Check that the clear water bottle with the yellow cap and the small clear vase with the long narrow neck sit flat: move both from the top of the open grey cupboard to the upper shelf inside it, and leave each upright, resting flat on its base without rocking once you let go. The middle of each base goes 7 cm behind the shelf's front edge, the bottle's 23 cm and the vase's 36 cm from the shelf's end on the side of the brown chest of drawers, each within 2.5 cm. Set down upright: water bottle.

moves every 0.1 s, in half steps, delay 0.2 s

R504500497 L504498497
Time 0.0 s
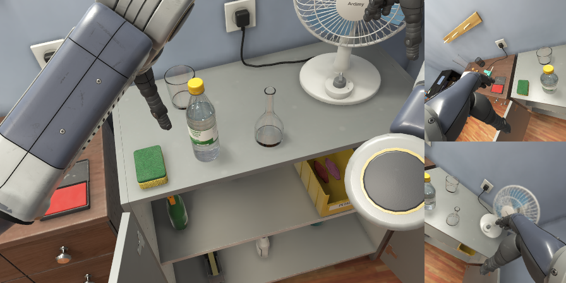C548 R561588380500600500476500597096t515488623i521606624m504606625r487607622l472604602e537581304 L461588348502600504579501439096t515512623i521394624m504394625r487393622l472396602e433564274

hold
R503498499i501500500r500489501l500498501 L503498499
Ri502500500m501500500r500458494l502476507
Rm502500500r502436467l506446496
Rm502500500r503448447l507438468
Ri501500500r502475453l504461454
Rr501496475l501488464
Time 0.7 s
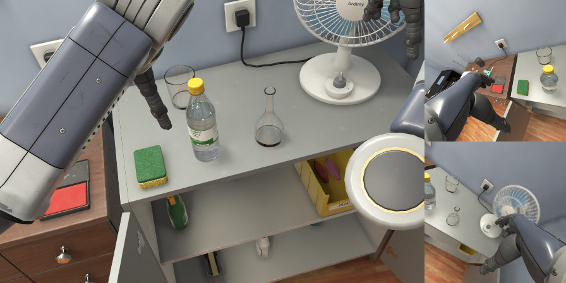C548 R561588380500600500476500597096t515488623i523605624m505606625r488565615l474579609e537581304 L461588348502600504579501439096t515512623i521394624m504394625r487393622l472396602e433564274

Rl501500483
Rt500501500i500499500m500499500r500500497l501500495
R499502497501502503500t500509501i500492501m500491500l501500496 L500494500504500500500
R496504496501506507500t500510501i500492501m500489500l500500498 L497486505510502498500
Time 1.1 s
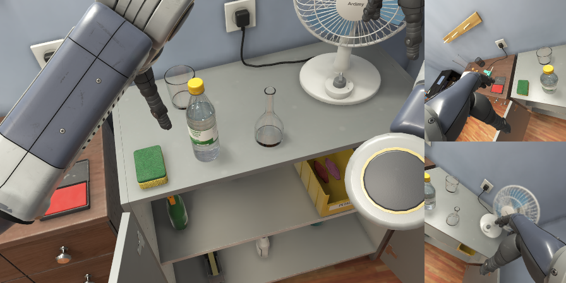C548 R561587380500600500476500597096t515488623i524605624m506606625r490540568l478539563e537581304 L461588348502600504579501439096t515512623i521394624m504394625r487393622l472396602e433564274

R488506492503510513500i500493501m500495500 L492474512515502496500
R481508488504516518500t500501500i500499500 L487464518523504494500
R475512487505520521500t500510501i500494500m500496500r500501499l500500499 L485458521528506494500
R471516487505522525500t500501500i500499500m500497500r500501500l501500500 L485458521528504494500
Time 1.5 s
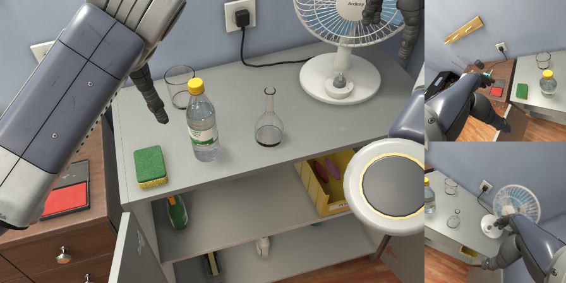C548 R559588380495600501481498598085t515497624i524597625m506597625r490540566l479539560e536582302 L460585350503599511578504438096t515512623i521394624m504394625r487393622l472396602e432565272

R468520488504524527500 L488464519525504495500
R466522487504526527500 L491472513520502497500e495510488
R464524486505524525500 L496484507511502496500e497502492
R462528487505524525500t500499500
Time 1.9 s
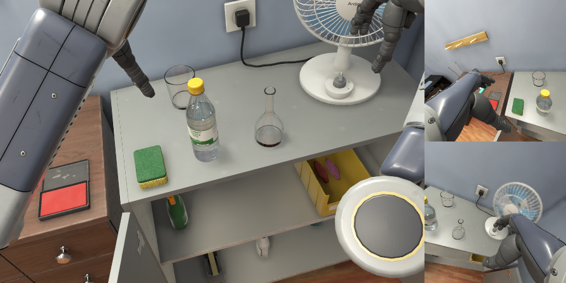C548 R551592378478597507498493600080t515500624i524595626m506595625r490541566l479539560e533587294 L456577356509595530577513437096t515512623i521394624m504394625r487393622l472396602e430569268

R459532488506524528500e494534441 L503498499
R456534489506524528500
R454540490505524525500
R448548492505524525500 L504498497
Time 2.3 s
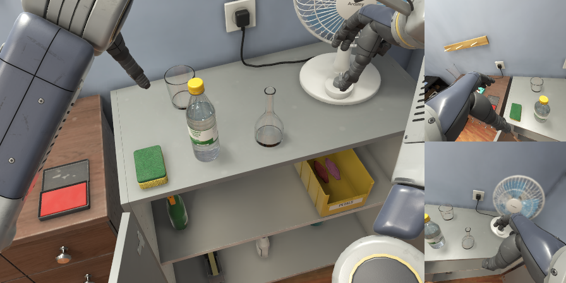C548 R541598376461591516519490598082t515498624i524596626m506595625r490541566l479539560e531594281 L455575357511593535576515437096t515512623i521394624m504394625r487393622l472396602e430569267

R441554493504524527500
R436562494504524527500e518544437
R435570496505524525500e522540444
R434574498504520522500e523536455
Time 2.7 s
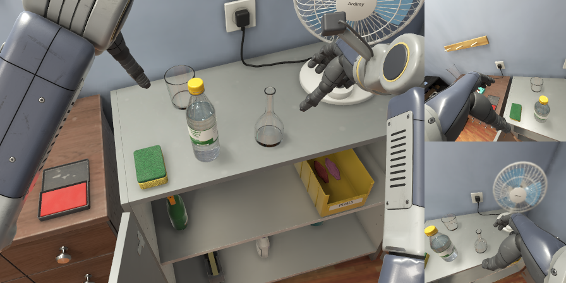C548 R529608374448581528538492592082t515498624i524596626m506595625r490541566l479539560e532605267 L455575357511593534576515437096t515512623i521394624m504394625r487393622l472396602e430569267

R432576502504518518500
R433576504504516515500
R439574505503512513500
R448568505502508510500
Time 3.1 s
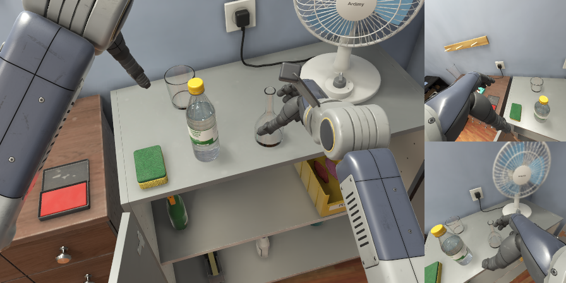C548 R513624375441570540553497585082t515498624i524596626m506595625r490541566l479539560e537613257 L455574357511593534576515437096t515512623i521394624m504394625r487393622l472396602e430569267

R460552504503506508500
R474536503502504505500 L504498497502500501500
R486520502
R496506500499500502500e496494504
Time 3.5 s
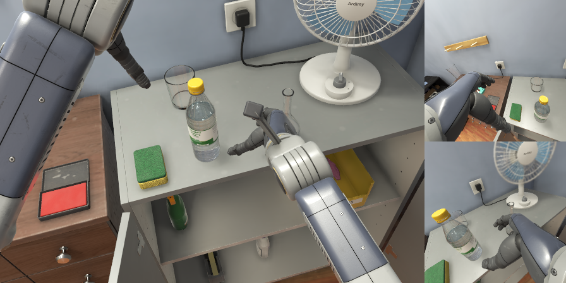C548 R501639376439565545559499581082t515498624i524596626m506595625r490541566l479539560e540617257 L455575357511593534576515437096t515512623i521394624m504394625r487393622l472396602e430569267

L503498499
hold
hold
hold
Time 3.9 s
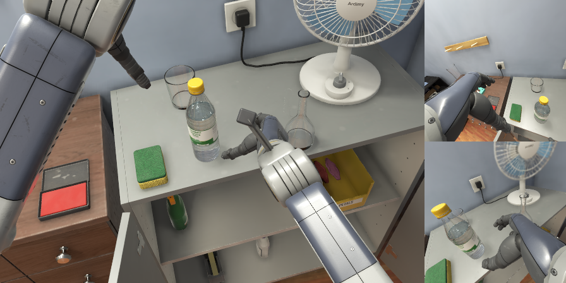C548 R498642377438564545559500581082t515498624i524596626m506595625r490541566l479539560e540617258 L455575357510593535576515437096t515512623i521394624m504394625r487393622l472396602e429569267

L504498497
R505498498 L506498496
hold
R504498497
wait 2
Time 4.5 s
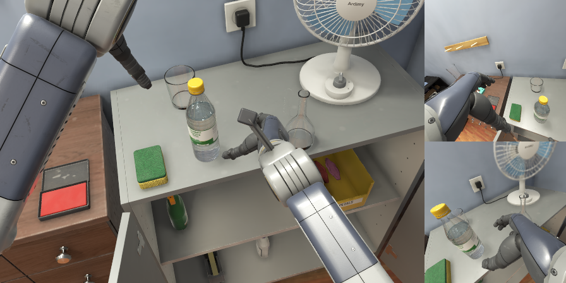C548 R499642377438564545559500581082t515498624i524596626m506595625r490541566l479539560e540617258 L456575357510593535576515437096t515512623i521394624m504394625r487393622l472396602e430569267

R489502508502500501500
R475504519503500504500
R459510533502498505500 L503498499
R446512544504498506500
R444512544
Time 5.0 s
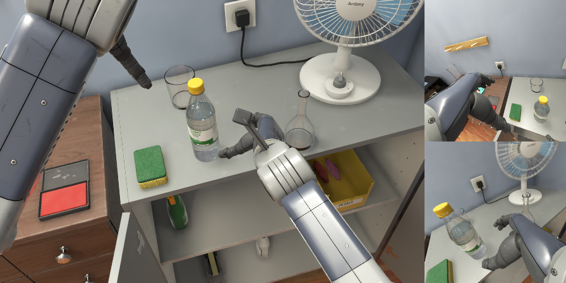C548 R496642379438563546559500581082t515498624i524596626m506595625r490541566l479539560e540617260 L456574357510593535576515437096t515512623i521394624m504394625r487393622l472396602e430569267

R450508537503500504500
R461504529
R474504520
R487500509
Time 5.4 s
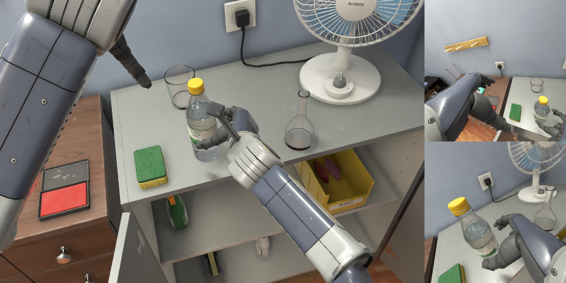C548 R483645388435561546558500581082t515498624i524596626m506595625r490541566l479539560e538616273 L456575358510593535576515437096t515512623i521394624m504394625r487393622l472396602e430569267

hold
hold
hold
Rt500506500i500496500m500495500
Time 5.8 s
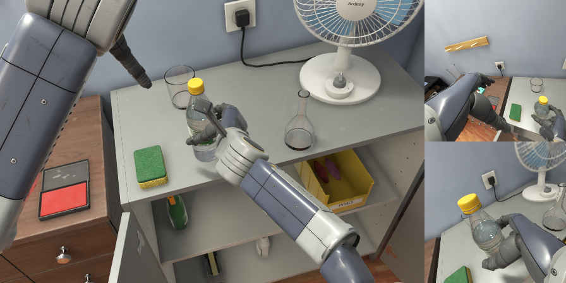C548 R479646391435560547558500581082t515498624i524596626m506595625r490541566l479539560e539615279 L456574357510593535576515437096t515512623i521394624m504394625r487393622l472396602e430569267

hold
Ri500496500m500495500
Rt500505500i500496500m500495500
R503498499t500505500i500496500m500495500
Rt500505500i500496500m500495500
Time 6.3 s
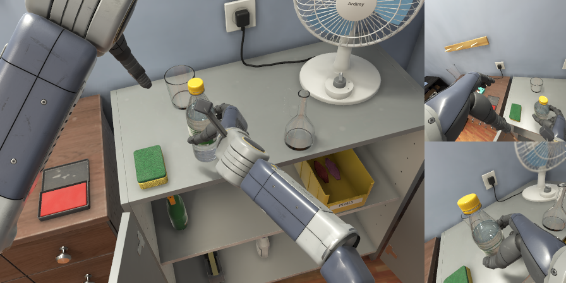C548 R479646391435560546558500581073t515504624i524592626m506590625r490541566l479539560e539615279 L456574357510593535576515437096t515512623i521394624m504394625r487393622l472396602e430569267

Rt500505500i500496500m500495500
Rt500505500i500496500m500495500
Rt500499500i500496500m500495500
Rt500499500i500496500m501500500
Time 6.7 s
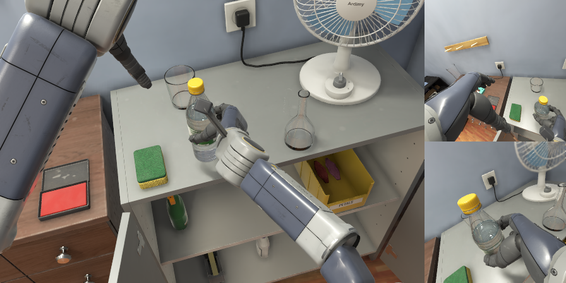C548 R479646391435560546558500581064t515508624i523588626m506585625r490541566l479539560e539615279 L456574357510593535576515437096t515512623i521394624m504394625r487393622l472396602e430569267

Ri500495500
Ri500495500m500501500
Rt500506500i500499500m500497499
Rt501515500i500495500m500492499r500500497l500500498
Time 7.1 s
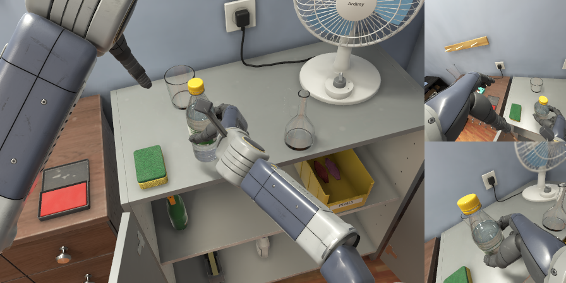C548 R479646391435560547558500581061t515507624i524583626m507583626r490541566l479539560e539615279 L456574357510593535576515437096t515512623i521394624m504394625r487393622l472396602e430569267

Rt501523498i499491499m500489498l500500497
Rt501523497i499489499m500489498r500500497
Rt501522497i499488499m499488498r500500497l501500497
Ri499488499m499488498r500500497
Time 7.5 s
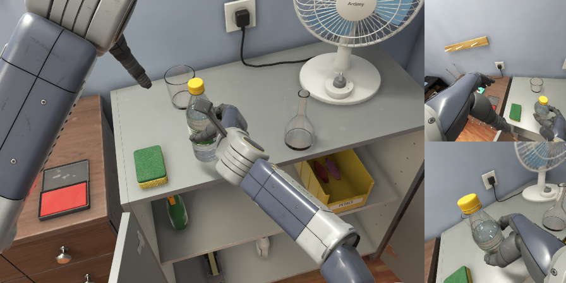C548 R479646391435560546558500581057t515510625i524583626m507582625r490541565l479539559e539615279 L456574357510593535576515437096t515512623i521394624m504394625r487393622l472396602e430569267

Rl501501498
Rt502521497r500500497l500500498
hold
R504490497r500501497l500500498
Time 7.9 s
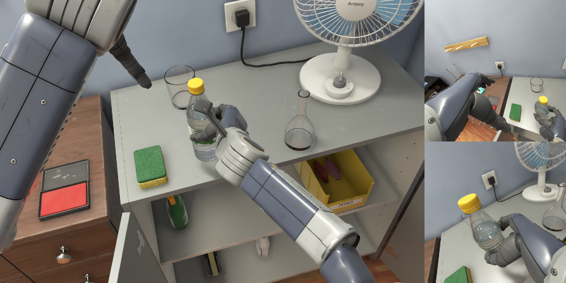C548 R479646391435560546558500581053t515512624i523580626m506580625r490540561l479539555e539615279 L456574357510593535576515437096t515512623i521394624m504394625r487393622l472396602e430569267

R504478496
R511464483e488486476
R524458465r500501498l500501499e487488451
R540464447502502501500e496502433
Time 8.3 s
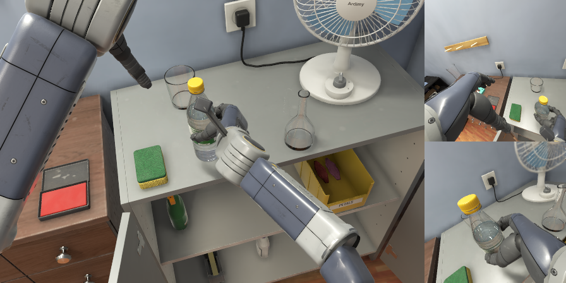C548 R480644391435560546558500581053t514512624i523580626m506580625r490541558l479540553e538614278 L456575358510593535576515437096t515512623i521394624m504394625r487393622l472396602e430569267

R558480430e509516420
R564492422500504500500r499501499l500501499e521524414
R567496422e529526416
R562498426500502500500e534524423
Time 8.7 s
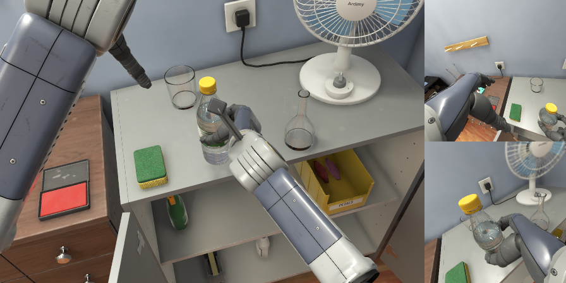C548 R487638380435560547559500581053t514512624i523580626m506580625r490542556l478541552e538615263 L456574357510593535576515437096t515512623i521394624m504394625r487393622l472396602e430569267

R557498432500504500500e535522435
R546498445e531516448
R533498461
R519498476
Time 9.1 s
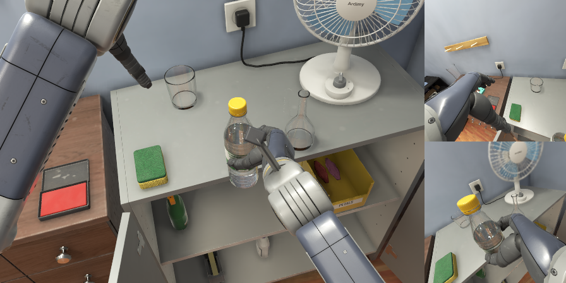C548 R501638365437560549561500579053t514512624i523580626m506580625r490542556l478541551e545620245 L456574357510593535576515437096t515512623i521394624m504394625r487393622l472396602e430569267

hold
R504498497
hold
hold
